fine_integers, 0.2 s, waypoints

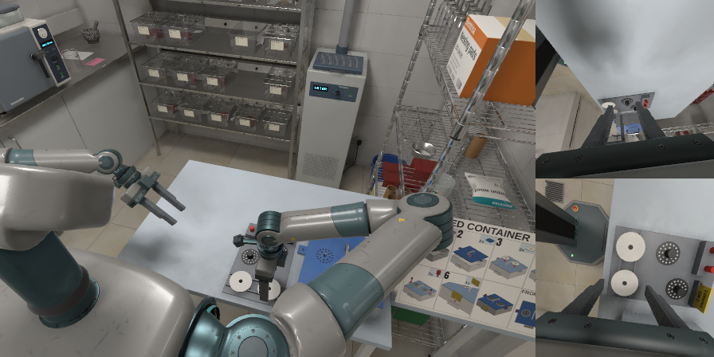R 401 -177 62, 0 0 -100, 100 1 0, 93. L 494 161 158, 1 -71 -70, 100 2 0, 50. Base. Camera -52 -285 912, 71 19 -68, 27 -96 2
40096,-17727,6177,22062,22365,81,9334,49426,16142,15779,17369,17747,-7274,5043,0,0,0

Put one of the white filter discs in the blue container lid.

40132,-17888,6115,22067,22360,80,9334,49390,15882,15785,17374,17744,-7272,5043,4,-16,-1
